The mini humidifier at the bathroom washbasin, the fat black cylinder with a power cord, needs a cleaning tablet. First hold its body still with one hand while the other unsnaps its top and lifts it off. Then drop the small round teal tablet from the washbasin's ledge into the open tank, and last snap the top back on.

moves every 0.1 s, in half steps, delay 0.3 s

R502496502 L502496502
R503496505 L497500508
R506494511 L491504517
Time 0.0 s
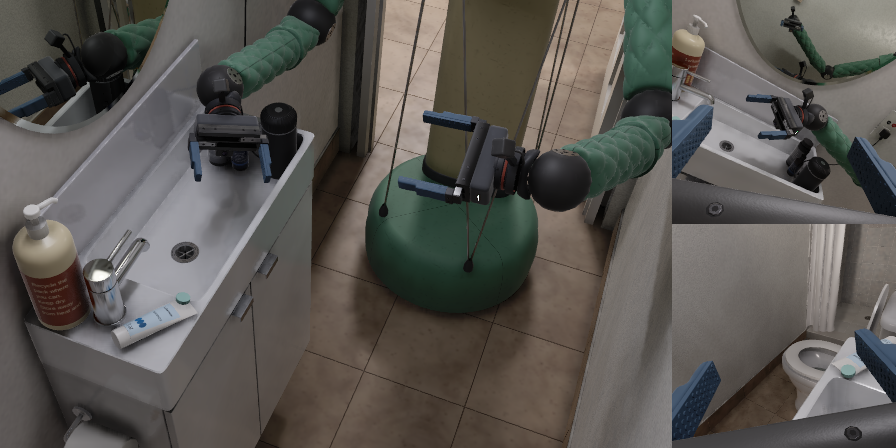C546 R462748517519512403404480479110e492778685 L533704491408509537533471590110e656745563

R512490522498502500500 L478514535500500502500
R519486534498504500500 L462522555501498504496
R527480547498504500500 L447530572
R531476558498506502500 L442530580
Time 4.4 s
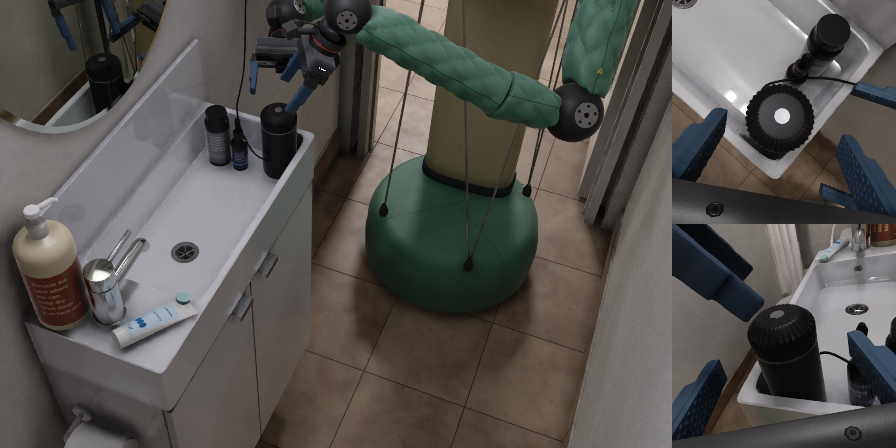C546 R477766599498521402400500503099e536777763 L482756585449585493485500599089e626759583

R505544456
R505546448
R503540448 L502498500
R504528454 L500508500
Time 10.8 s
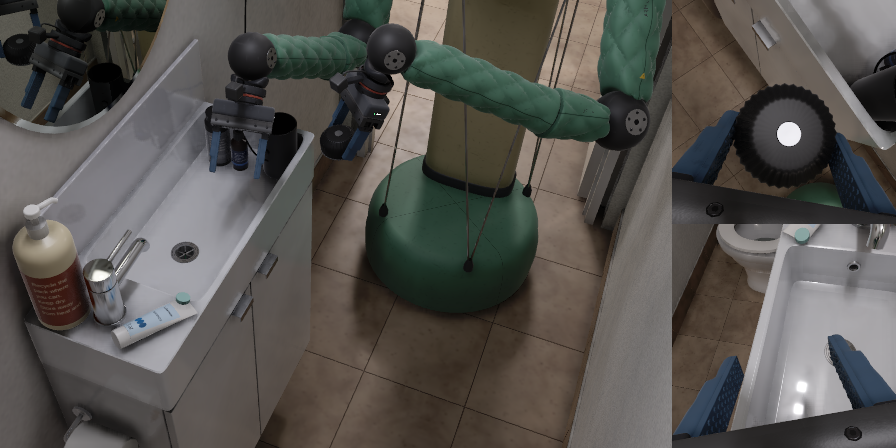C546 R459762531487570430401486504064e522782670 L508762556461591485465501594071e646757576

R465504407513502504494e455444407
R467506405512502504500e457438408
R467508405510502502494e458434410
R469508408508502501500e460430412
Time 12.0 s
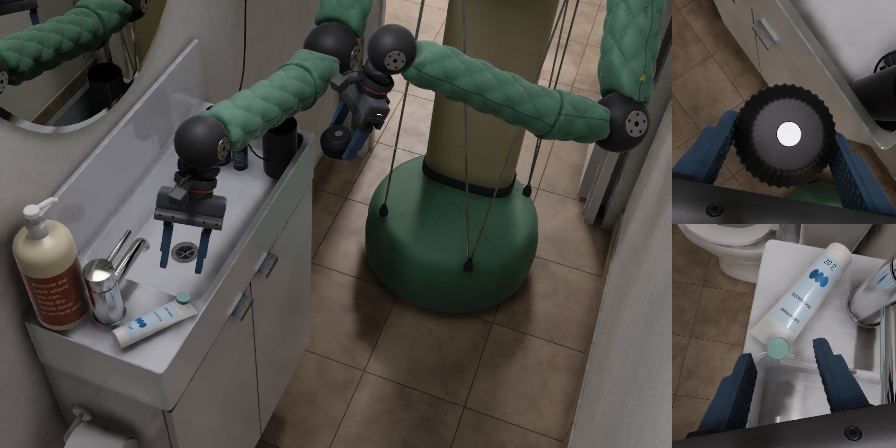C546 R442767482483583447402481503047e505752622 L508762556461591485465501594071e647757576

hold
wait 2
R501494504
R499494504
hold
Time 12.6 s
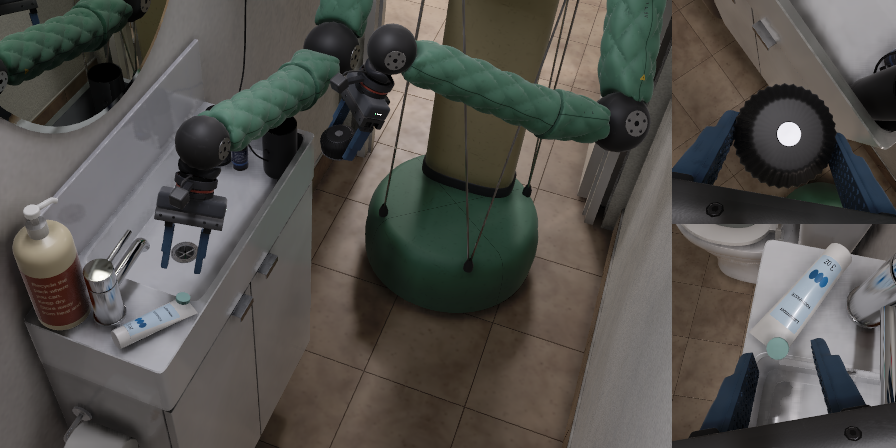C546 R442767482482583447402480503044e505752622 L508762556461591485465501594071e647757576

L500498502
hold
L502496502
R502502500
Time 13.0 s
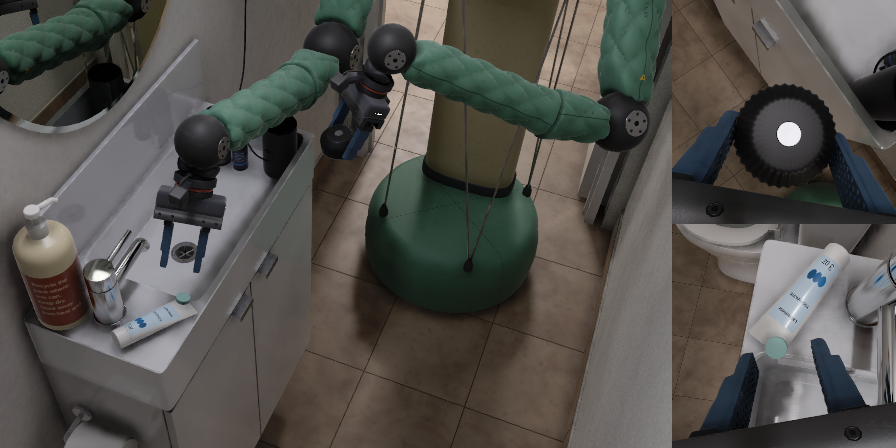C546 R441767482482583447402481503044e505752622 L508762556461591485465501594071e647757576

R503512496
R506530489498502498496
R507546483
R505552481500500498500
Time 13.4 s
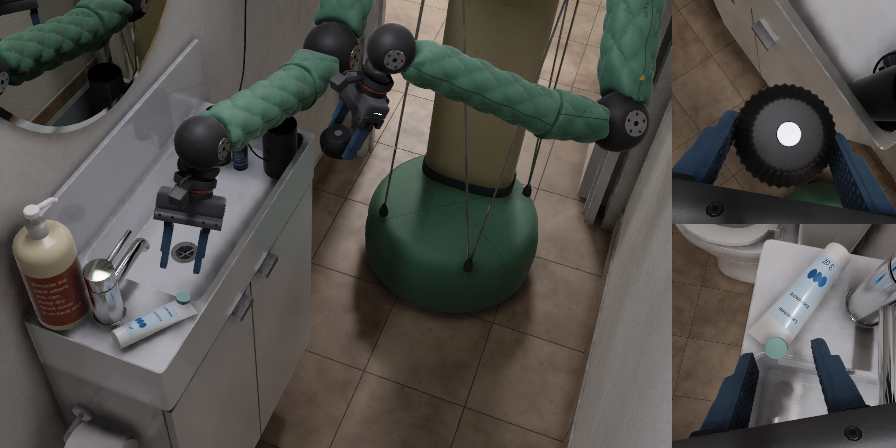C546 R441768482482583447402480503044e505752622 L508762556461591485465501594071e646757576

R503544484
R501530492
R503518496
R502506500
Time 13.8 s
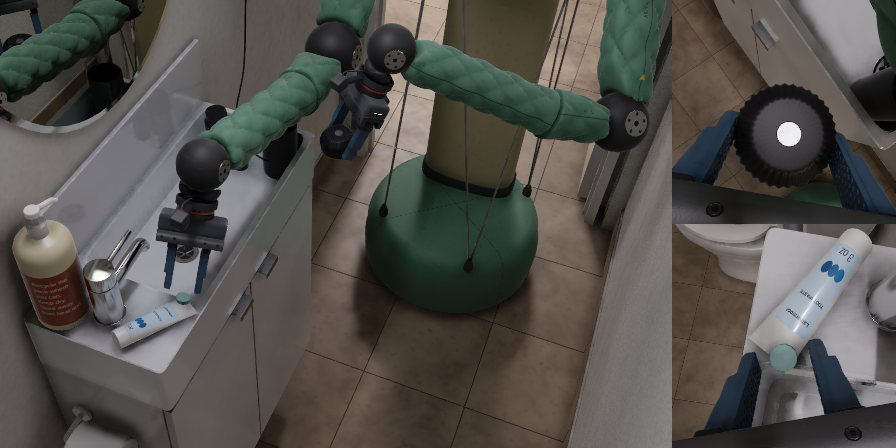C546 R442778478483583447402482503040e506751621 L508762556461591485465501594071e646757576

R502500500
hold
hold
R502498502500500500496
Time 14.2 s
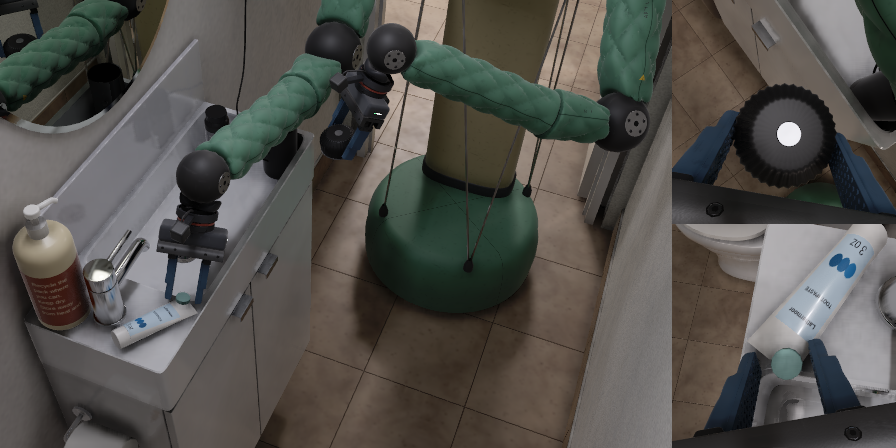C546 R442782477483583447402482503040e506751620 L508762556461591485465501594071e646757576

hold
R502496502
R502494502498500500496
hold
R502496500500500500496
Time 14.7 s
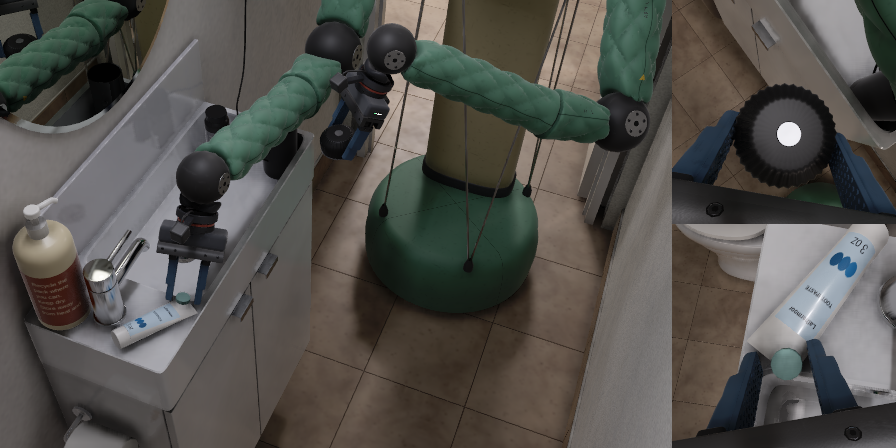C546 R442782477483583447402482503036e506750620 L508762556461591485465501594071e646757576

hold
R502496502500500500496
hold
R502496502500500500496
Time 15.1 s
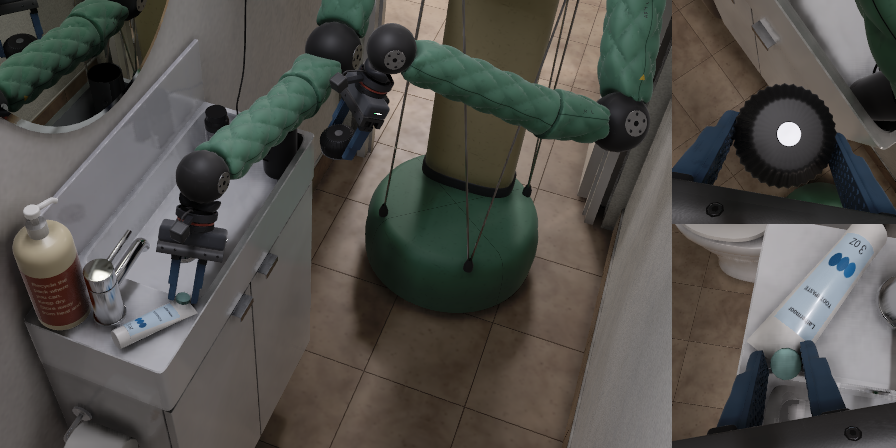C546 R442782477483583447402482503028e506751620 L508762556461591485465501594071e646757576

hold
hold
hold
hold
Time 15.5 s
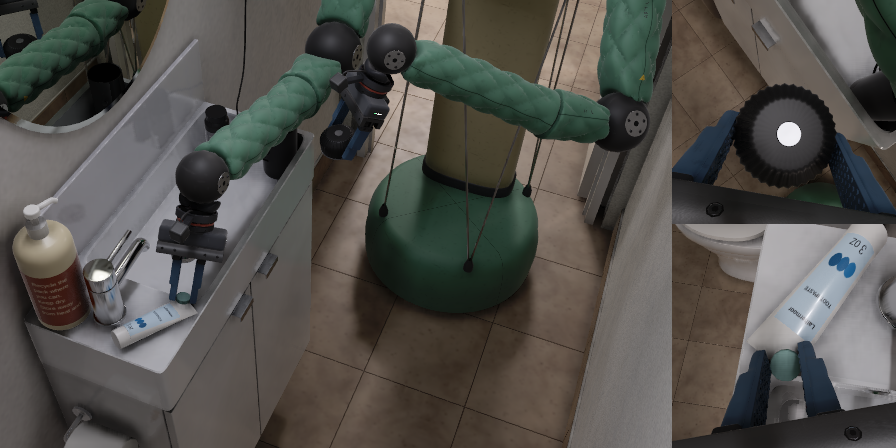C546 R442782477483583447402482503024e506751620 L508762556461591485465501594071e646757576

R503484505
R505468507e489488492
R507446517e490494496
R511430532e497502504
R518432552500500498500e505516517
R527446571499498496500
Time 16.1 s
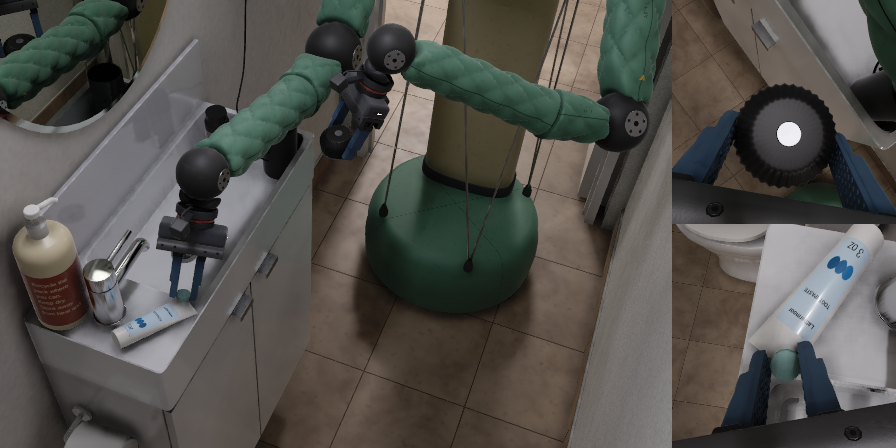C546 R442779477483583447402482503024e506751620 L508762556461591485465501594071e646757576

R533464593499498496500
R537478604499498496500e525550559
R537488606501498494500e522548562
R537492608501498494500e524546565
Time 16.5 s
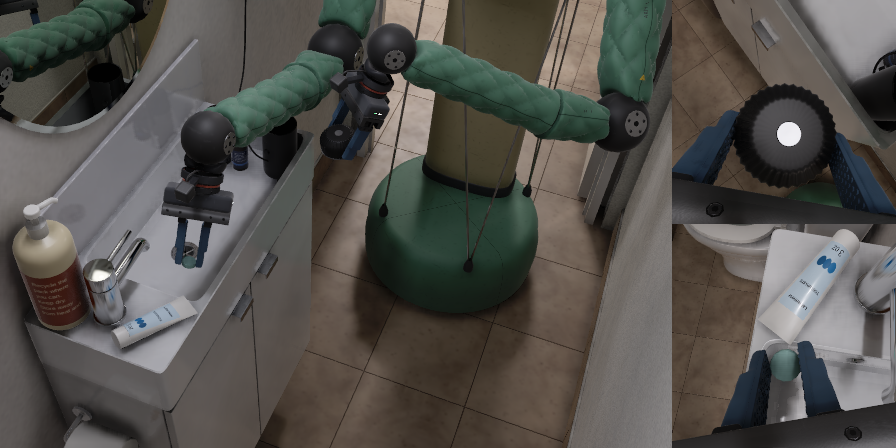C546 R445767487485583447401484503024e508756626 L508762556461591485465501594071e646757576

R538494610499498494500e529544568
R540494610499496494500e531542568
R540492610501496494500e529538568
R540492610501498494500e527534567
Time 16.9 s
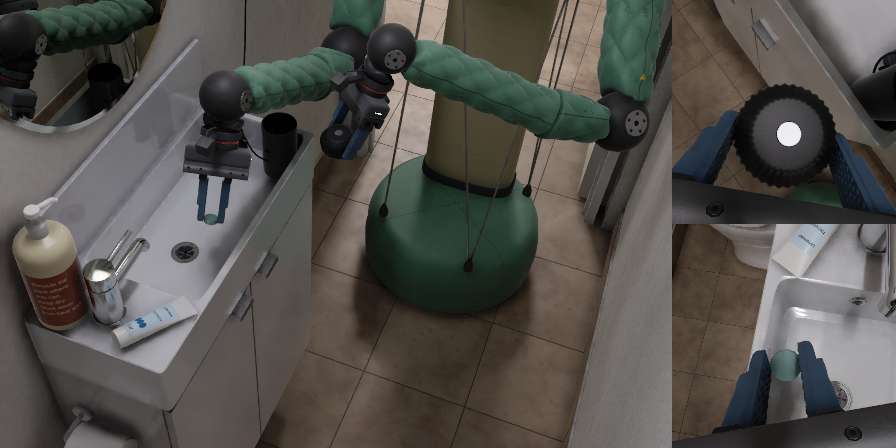C546 R453763509488583446401487502024e514768641 L508762556461591485465501594071e646757576

R538492612499498494500e531532570
R538494612499498494500e531530570
R538494610501498494500e531526568
R539492608501498494500e531522568
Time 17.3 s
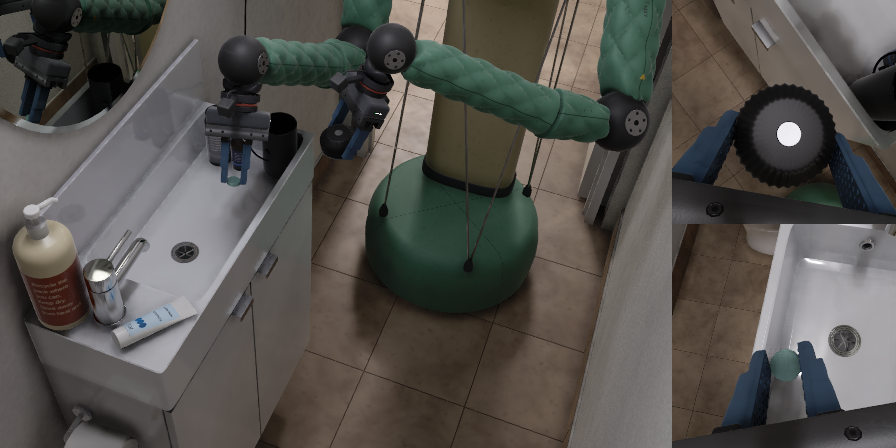C546 R461762532493583445400491500024e521777657 L508762556461591485465501594071e646757576

R540492610499496494500e535520571
R539494608499496494500e535518571
R537502604501498494500e535516571
R533514595501498494500e536514573
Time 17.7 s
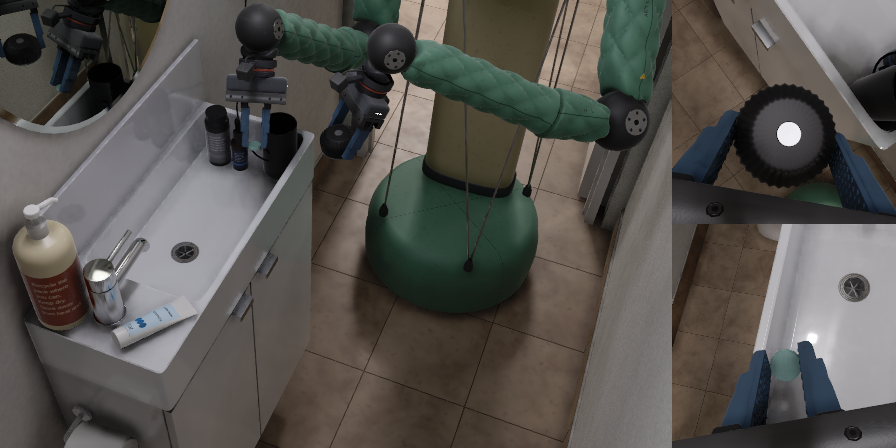C546 R469761555497583444400495499024e529784674 L508762556461591485465501594071e646757576

R527534569e536510565
R517548545e532506554
R509542522e519502534
R503526509e508500515
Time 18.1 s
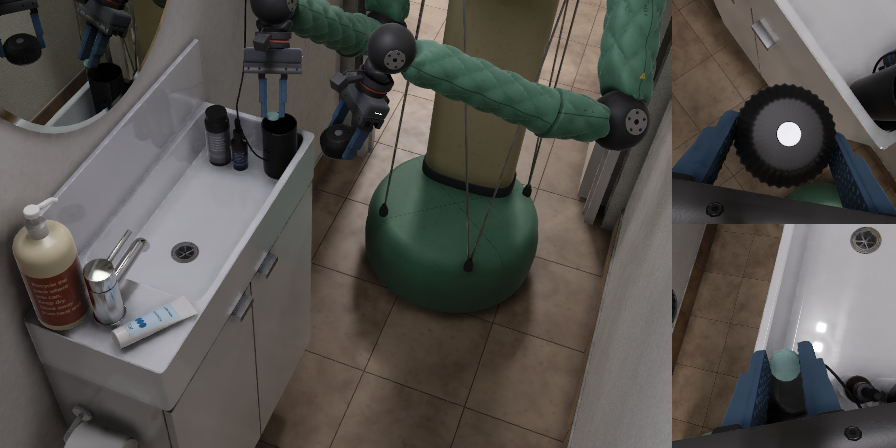C546 R476761576501583444400499497024e537787690 L508762556461591485465501594071e646757576

R502512502e502500502
Re499502496
hold
hold
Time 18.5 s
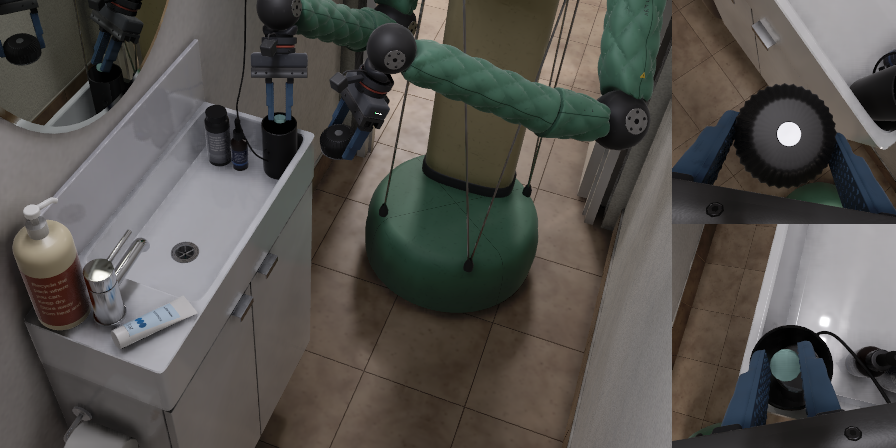C546 R478770582502583444400500496024e542788700 L508762556461591485465501594071e646757576

R502496500498500500540
R502496500498500500540
R502498502500500500540
R502498502500500500540
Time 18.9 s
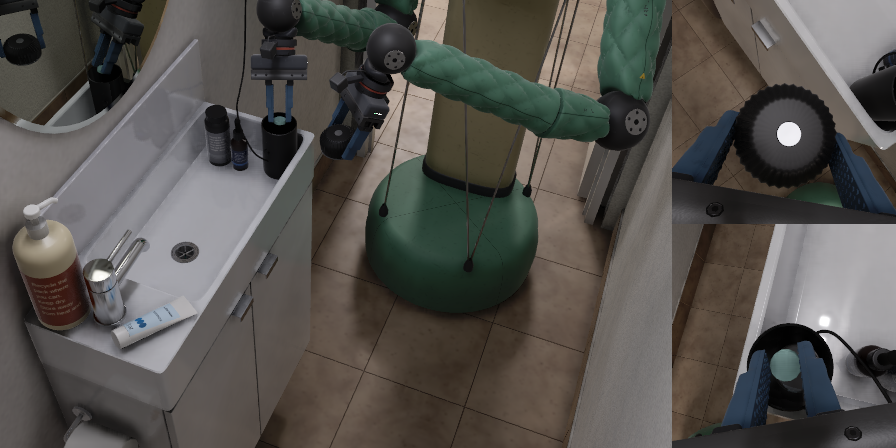C546 R478771582502583444400500496024e543788700 L508762556461591485465501594071e646757576

R502498502500500500540
R504496501500500500535
hold
hold
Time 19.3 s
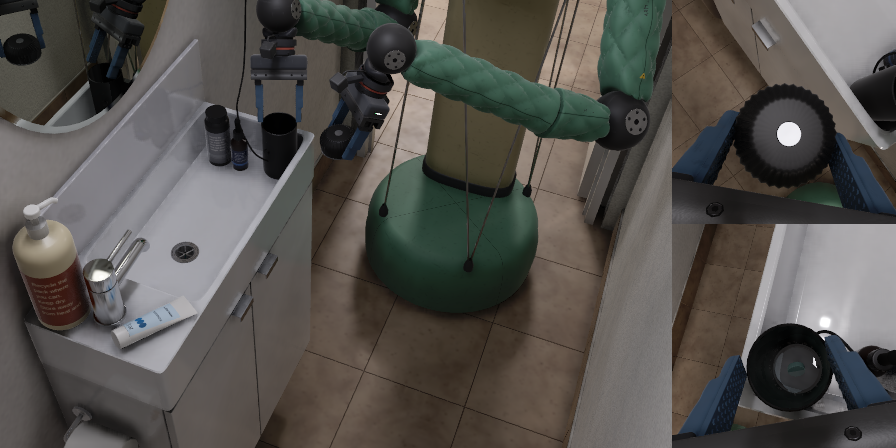C546 R478771582502583444400500496075e543788700 L508762556461591485465501594071e646757576

R502498502
R500500502494500499500
R500500500488500500500
R502504498478502500500
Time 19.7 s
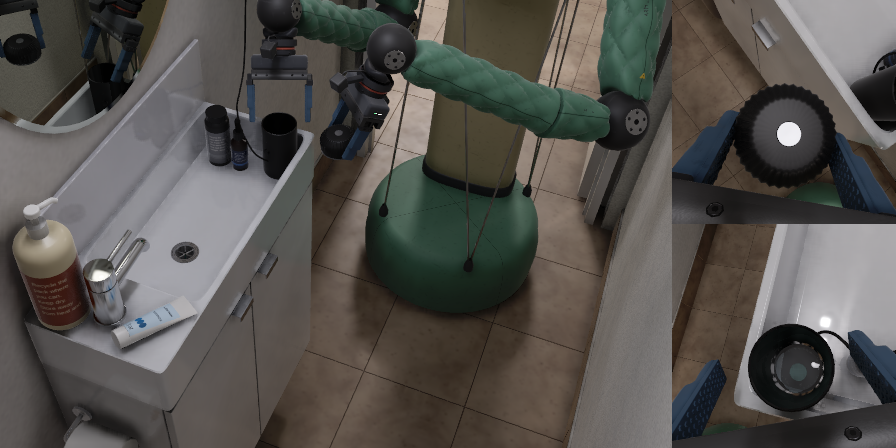C546 R478770582502583444400500496100e543788700 L508762556461591485465501594071e646757576

R505506497467504501500
R503508496464504500500e550496539
R502506498464504500500 L501498504
R500508498462504500500 L492498509500502502500
